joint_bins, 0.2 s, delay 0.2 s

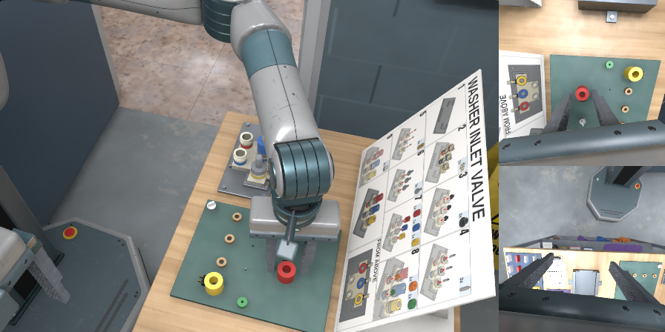R joints 101 56 -81 124 -74 101 -109, 475 -278 238, 0 0 -100, 0 100 0, 128. L joints 87 12 -95 70 -91 84 -14, 705 26 50, 0 0 -100, -95 -30 0, 46. Torso joints 711. Camera 777 -346 776, -23 59 -78, 93 36 0

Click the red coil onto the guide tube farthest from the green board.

128 128 128 128 128 128 128 255 127 128 128 127 128 128 127 91 128
